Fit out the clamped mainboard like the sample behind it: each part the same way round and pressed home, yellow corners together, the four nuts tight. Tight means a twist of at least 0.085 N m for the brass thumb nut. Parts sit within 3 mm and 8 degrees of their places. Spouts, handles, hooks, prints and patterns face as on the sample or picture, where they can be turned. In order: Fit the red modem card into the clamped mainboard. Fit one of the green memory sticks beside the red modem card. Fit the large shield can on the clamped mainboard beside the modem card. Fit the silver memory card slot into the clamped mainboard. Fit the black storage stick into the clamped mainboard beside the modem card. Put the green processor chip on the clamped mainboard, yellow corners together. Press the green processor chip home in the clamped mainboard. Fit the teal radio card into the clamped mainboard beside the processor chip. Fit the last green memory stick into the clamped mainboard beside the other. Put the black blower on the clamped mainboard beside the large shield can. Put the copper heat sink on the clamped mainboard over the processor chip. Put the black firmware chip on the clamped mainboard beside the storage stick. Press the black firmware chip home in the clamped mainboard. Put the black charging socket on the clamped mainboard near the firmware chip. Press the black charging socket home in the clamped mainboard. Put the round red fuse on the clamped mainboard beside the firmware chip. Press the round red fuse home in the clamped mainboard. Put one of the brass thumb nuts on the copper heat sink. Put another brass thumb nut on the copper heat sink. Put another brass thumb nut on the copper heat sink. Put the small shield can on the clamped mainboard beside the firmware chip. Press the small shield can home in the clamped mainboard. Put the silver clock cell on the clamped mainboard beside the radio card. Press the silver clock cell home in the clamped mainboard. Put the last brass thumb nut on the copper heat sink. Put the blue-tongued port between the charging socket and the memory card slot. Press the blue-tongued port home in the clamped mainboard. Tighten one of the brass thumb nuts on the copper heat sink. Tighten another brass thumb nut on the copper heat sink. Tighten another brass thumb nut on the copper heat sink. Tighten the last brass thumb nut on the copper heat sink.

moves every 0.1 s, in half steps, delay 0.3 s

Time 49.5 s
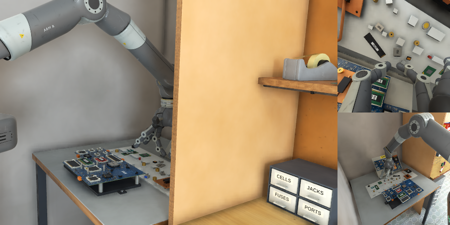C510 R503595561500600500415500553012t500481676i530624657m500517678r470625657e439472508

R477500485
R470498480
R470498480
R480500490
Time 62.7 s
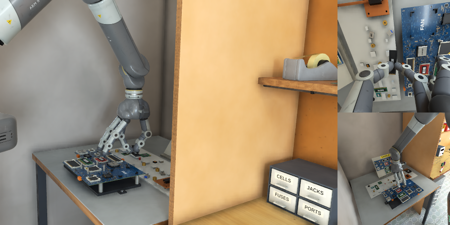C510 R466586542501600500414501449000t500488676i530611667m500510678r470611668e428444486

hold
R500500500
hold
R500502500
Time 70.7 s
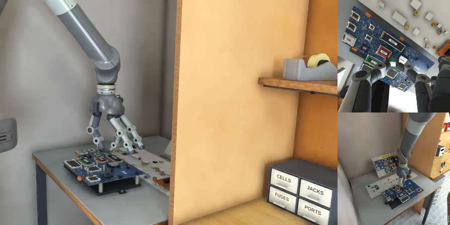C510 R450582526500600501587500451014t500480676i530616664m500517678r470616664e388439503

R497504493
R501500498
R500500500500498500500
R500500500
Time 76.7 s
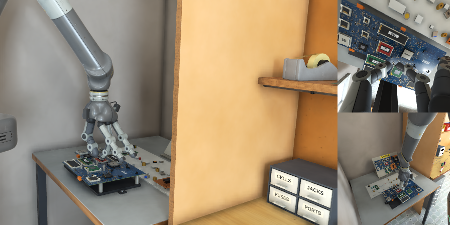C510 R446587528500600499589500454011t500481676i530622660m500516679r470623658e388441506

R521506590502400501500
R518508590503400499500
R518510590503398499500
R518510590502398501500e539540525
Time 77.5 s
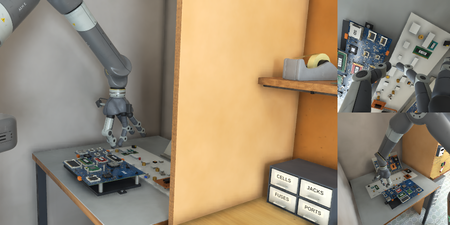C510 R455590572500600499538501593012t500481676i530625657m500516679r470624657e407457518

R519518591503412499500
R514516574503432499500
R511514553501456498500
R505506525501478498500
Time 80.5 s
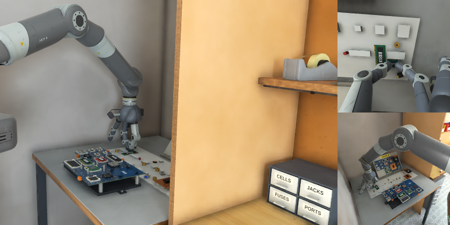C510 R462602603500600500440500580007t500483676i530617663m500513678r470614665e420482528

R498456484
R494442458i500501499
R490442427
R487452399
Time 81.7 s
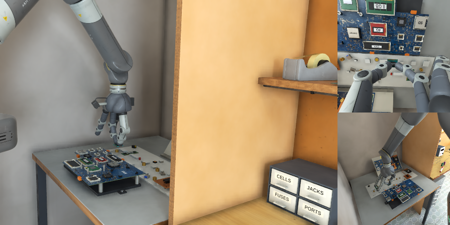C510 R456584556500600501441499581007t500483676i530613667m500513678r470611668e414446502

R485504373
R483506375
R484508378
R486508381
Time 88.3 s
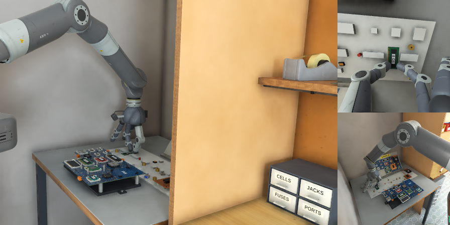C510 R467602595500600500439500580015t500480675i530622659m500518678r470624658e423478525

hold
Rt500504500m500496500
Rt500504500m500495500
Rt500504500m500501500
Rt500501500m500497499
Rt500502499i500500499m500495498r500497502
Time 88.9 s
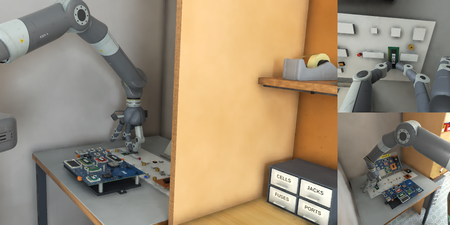C510 R466602595500600500439500580007t500484676i530621660m500514678r470624658e423478525

Ri500498501r500495504
Ri500498502m500495498r500495504
Ri500499500r500498501
Rr500501499
hold
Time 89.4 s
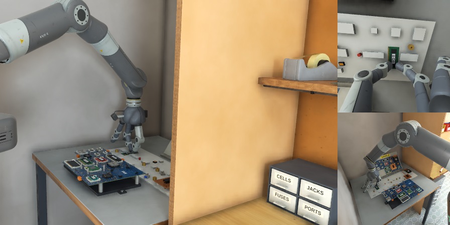C510 R466602595500600500439500580007t500484676i530616664m500514678r470617663e423478525

R500498500
R499484497500504500500
R497466493500510500500
R484448473500524500500
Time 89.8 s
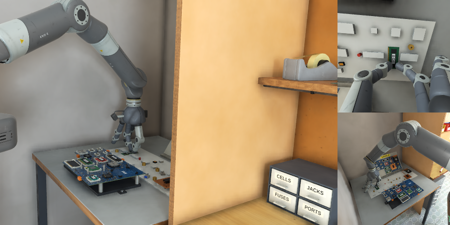C510 R466602595500600500439500580007t500484676i530612667m500514678r470613667e423478525

R470444447500538500500
R455450418500552500500
R447462399499562502500e441410455
R440476390499568502500e438420455
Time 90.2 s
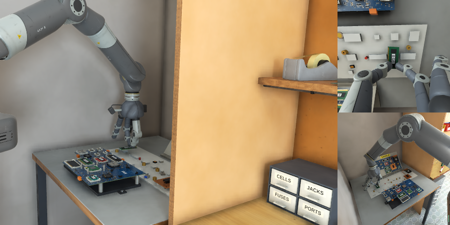C510 R464594591500600500451500587007t500484676i530611668m500514678r470613667e421472523

R440486387497572501500
R439492384497574501500
R440496387499574502500
R438500386499574502500
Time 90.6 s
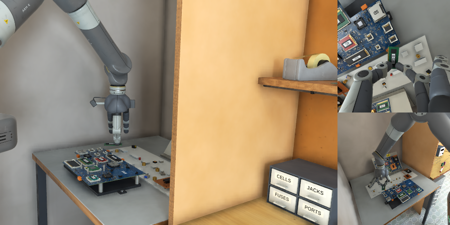C510 R452587568500600501497499600007t500484676i530611668m500514678r470613667e409452512

R440502387497570501500
R441502393497564501500
R445502400497556501500
R459502421499540502500
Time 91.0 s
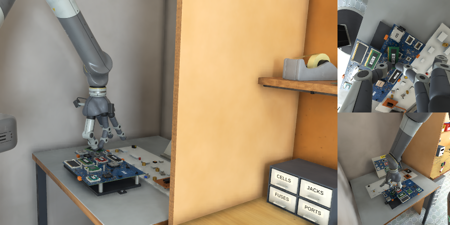C510 R439586543500600501551499586007t500484676i530611668m500514678r470613667e398439501

R471502445499526502500
R484502473
R494502494497502501500
hold
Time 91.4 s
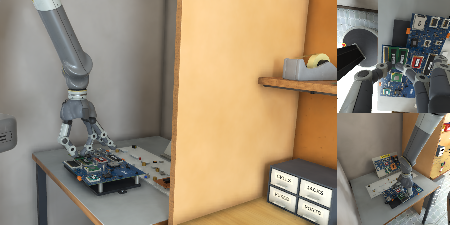C510 R428586523500600501580499560007t500484676i530611668m500514678r470613667e390431490

R502500501
hold
hold
R501508498
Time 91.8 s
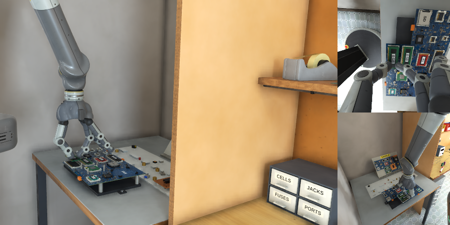C510 R427587522500600500581500559007t500484676i530611668m500514678r470613667e390431490

R502516497
R501518498
R500516500
R500512500
R502508501
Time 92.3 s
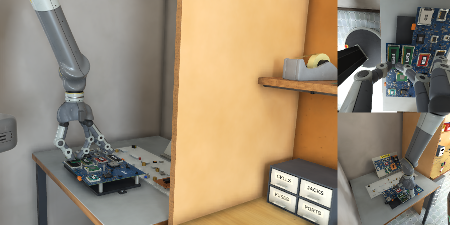C510 R427588521500600500581500559007t500484676i530611668m500514678r470613667e391432491

R500508500
R500510500
R500514500500502500500
R500520500
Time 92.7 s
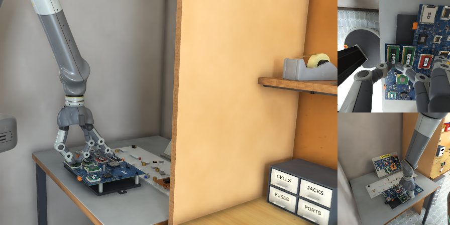C510 R427591521500600500581500559007t500484676i530611668m500514678r470613667e393434494

R500524500500500500500
R500526500
R500526500
hold
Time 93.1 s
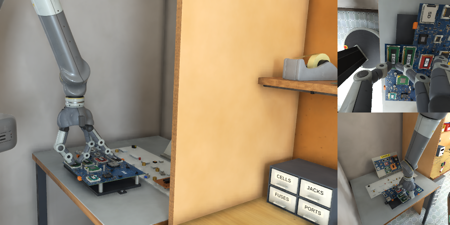C510 R427592521500600500581500558007t500484675i530611668m500515677r470613667e394434495

hold
R500514500t500500501i500503498m500497500r500503497
R500502500t500493501i500508494m500505501
R500498500t500485501i500507494m500514501r500513489
R501494498t500483501i500505496m500517501
R506482499500496500500t500483500i500507494r500513489
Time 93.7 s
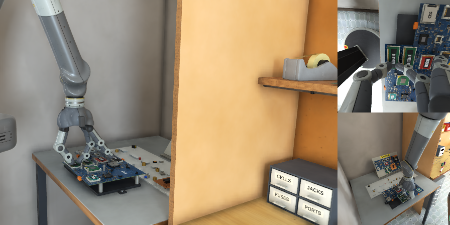C510 R427592521500600500581500558008t500484675i530611668m500515677r470613667e393434495

R516470498500492500500t500492500i500507494r500508493
R548468496500480500500i500506495
R583474490500468500500
R610484485500456500500r500501499
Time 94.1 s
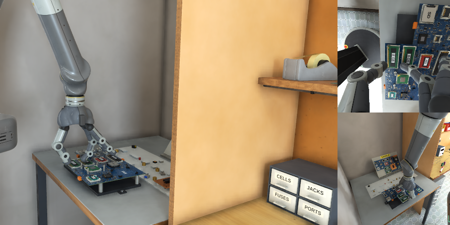C510 R428590521500600500580500559036t500469676i530619662m500529678r470621660e392433493

R624492485500448500500e564518504
R630498484500444500500
R630502484500440500500
R631506482501438498500
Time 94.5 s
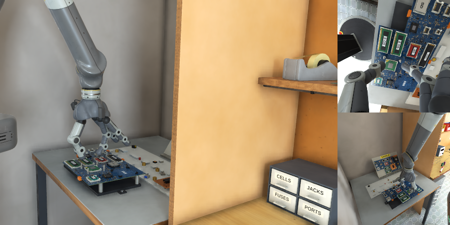C510 R444584519500600500565500576042t500466676i530625657m500531678r470625656e399432489

R628508483501438498500
R627510485501438498500
R630510484501438498500
R628514483501440498500
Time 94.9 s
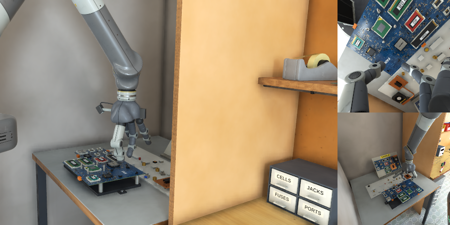C510 R473585516499600500525500597042t500466676i530625657m500531678r470625657e417439489

R627516485501442498500
R621518486499446497500
R614520486499454497500
R589518488501466498500
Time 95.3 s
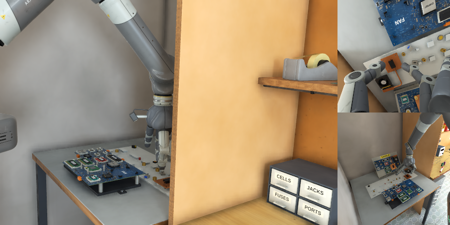C510 R501587512499600500478500597042t500466676i530625657m500531678r470625657e436449485

R560514491501476498500
R531506496
hold
R499500502501500498500
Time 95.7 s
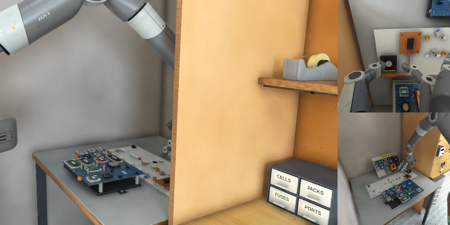C510 R525591509499600500446500584042t500466676i530625657m500531678r470625657e452463481

hold
hold
R500512500
R500524500
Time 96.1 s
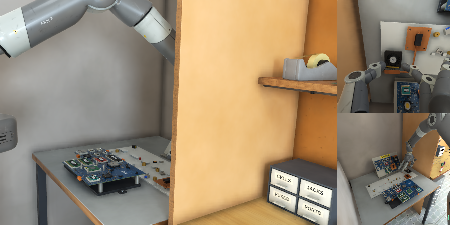C510 R529592509500600500441500581042t500466676i530625657m500531678r470625657e454466480

R500528500
R500524500e502512511
R498516499e501508510
R499510502e501504503
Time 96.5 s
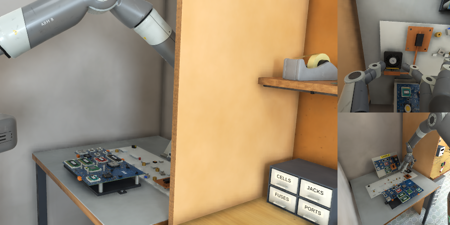C510 R529595509500600500441500581042t500466676i530625657m500531678r470625657e455467481

hold
R500502500
hold
hold
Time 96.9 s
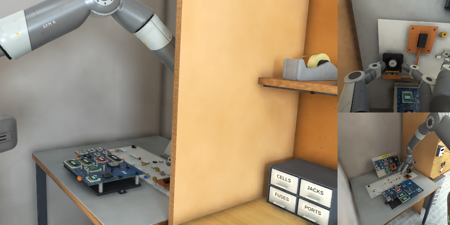C510 R529599509500600500441500581042t500466676i530625657m500531678r470625657e455469482

Rt500504500m500495500
Rt500505500m500494500
hold
Rt500505500m500494500
Rt500505500m500494500
Rt500501500m500499500
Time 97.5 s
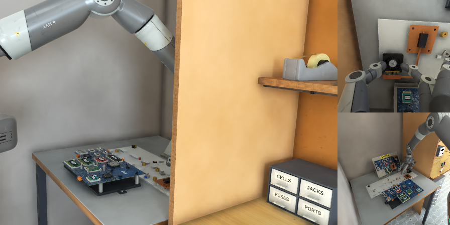C510 R529599509500600500441500581036t500468676i530625657m500528678r470625657e455469482

Rt500503499i500498501m500494498r500498502
Ri500496504r500495504
Ri500495504r500494505
Ri500492506r500495504
Rm500495498r500493505
Ri500493505r500493505
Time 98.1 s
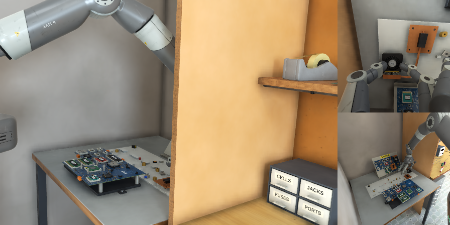C510 R529599509500600500441500581033t500470676i530622659m500526679r470622660e455469482

Ri500495504r500494505
R500498500i500496503r500496503
R500486500
R496470500i500498501r500500499
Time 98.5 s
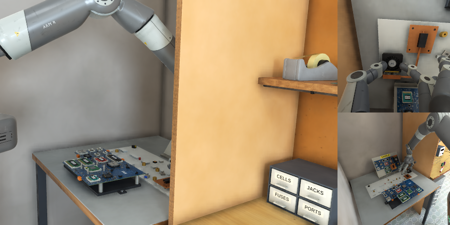C510 R529599509500600500441500581033t500470676i530615664m500526678r470615665e455469482

R476454501r500499500
R450448503
R421454504
R398464503
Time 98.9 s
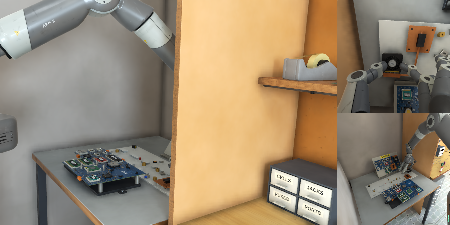C510 R529596509500600500441500581033t500470676i530611668m500526678r470611668e454467482

R385478504
R382488505
R382494505
R385496504
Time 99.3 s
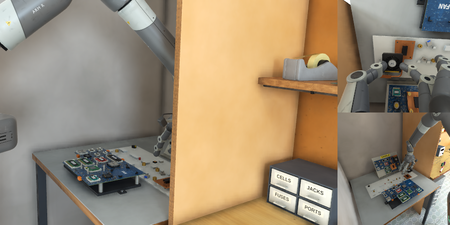C510 R510585509501600500441500581033t500470676i530610668m500526678r470611667e439449480

R390500505
R400502504
R422502502
R448500502
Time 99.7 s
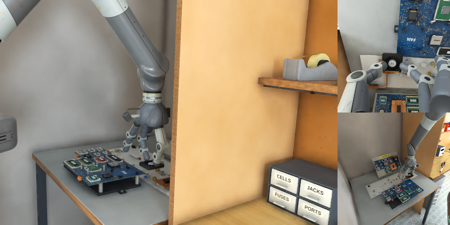C510 R484584510501600500441500581033t500470676i530610668m500526678r470611667e426439479

R476500501
R493502500
R500500500
hold
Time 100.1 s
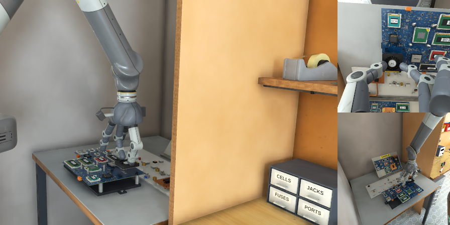C510 R469584511500600500441500581033t500470676i530610668m500526678r470611667e420436479

R500500500
R499508502
R499516502
R499520502
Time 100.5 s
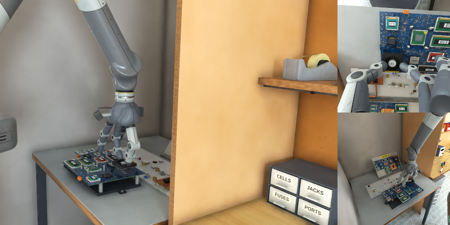C510 R469584511500600500441500581033t500470676i530610668m500526678r470611667e420436478

R499518502
R500512500
R500508500
R500508500
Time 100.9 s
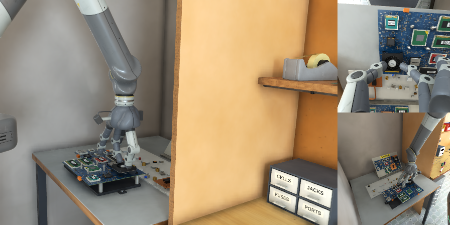C510 R468588511500600500441500581033t500470676i530610668m500526678r470611667e421437480

R500508500
R500508500
R500510500
R500512500
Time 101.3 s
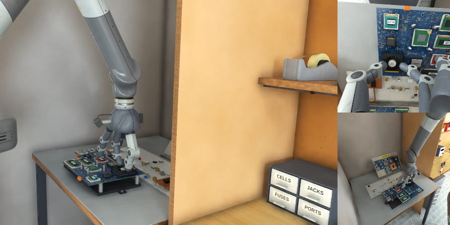C510 R468590511500600500441500581033t500470676i530610668m500526678r470611667e423438481

R500510500
R500510500
hold
hold
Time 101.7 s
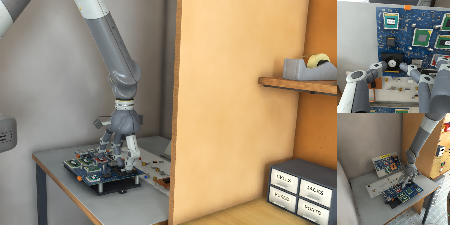C510 R468591511500600500441500581033t500470676i530610668m500526678r470611667e424439481

R500504500t500502499i500502499m500496499r500501500
R500500500t500497500i500507495m500502500r500506496
Rt500492500i500512491m500509500r500511492
R500496500t500491500i500512490m500511500r500512490
R501486498500502500500t500490500i500509493
R508476498500510500500t500494500
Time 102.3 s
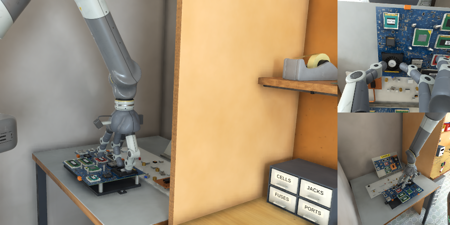C510 R468591511500600500441500581034t500469676i530614665m500526677r470614666e423439481

R534480498500536500500t500497500
R562492500500564500500e511516524
R577504500500584500500
R579506499500594500500
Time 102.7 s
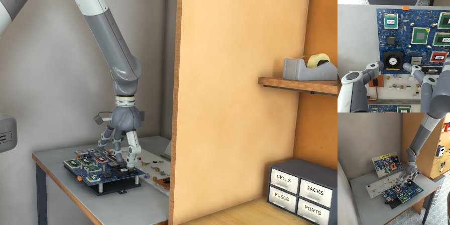C510 R470587511500600500447500585054t500460676i530625657m500537678r470624657e422438480

R579508496500596500500
R578512498500596500500
R578518498500594500500
R575520498501588498500
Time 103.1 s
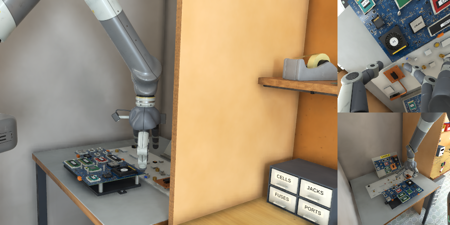C510 R487588511500600500510500600054t500460676i530625657m500537678r470624657e426443486

R560522499499570497500
R542518498499546497500
R522510500501522498500
R507502500501506498500
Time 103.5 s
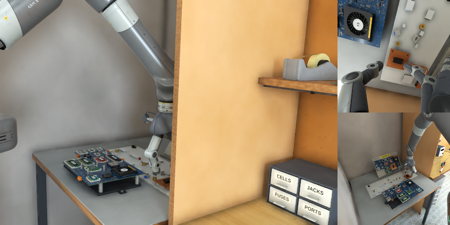C510 R503592510499600500571501570054t500460676i530625657m500537678r470624657e433453495

hold
hold
hold
R500512500
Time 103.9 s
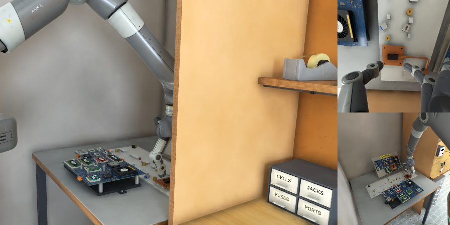C510 R507594510500600500581500558054t500460676i530625657m500537678r470624657e436457498

R500524500
R498528499
R500524500
R500518500
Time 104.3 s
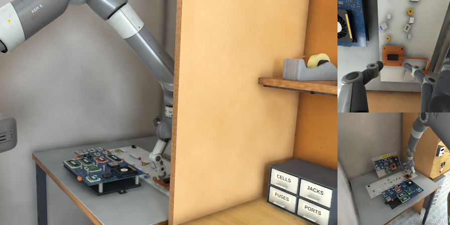C510 R507595511500600500581500559054t500460676i530625657m500537678r470624657e436458498

R500512500
hold
hold
hold
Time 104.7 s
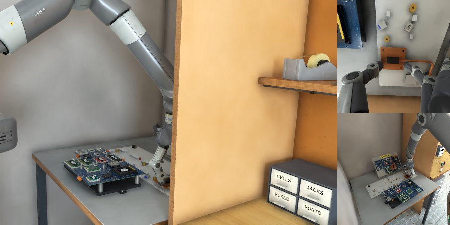C510 R507600510500600500581500559054t500460676i530625657m500537678r470624657e438461499

Rt500505500m500496500
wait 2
Rt500505500m500496500
Rt500505500m500496500
hold
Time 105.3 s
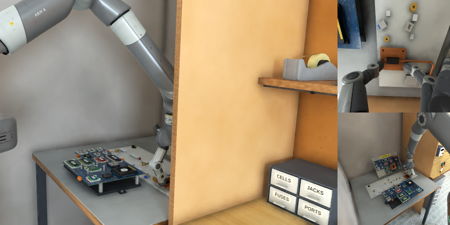C510 R507600510500600500581500559049t500462676i530625657m500535678r470624657e439461499

Rt500504499m500494499r500500501
Rt500515496i500496503m500477493r500497503
Rt500525491i500493506m500462485r500493506
Rt500529489i500493506m500457481r500493506
Ri500492506r500492506
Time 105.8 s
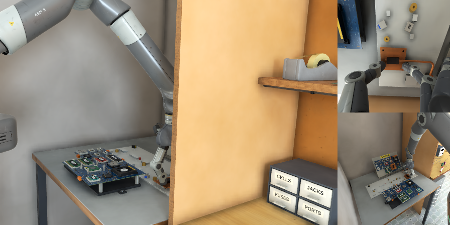C510 R507600510500600500581500559044t500466676i530625657m500533678r470625657e439461499

Ri500492506r500492506
Ri500492506r500492506
Ri500492505r500492505
Ri500492505r500492505
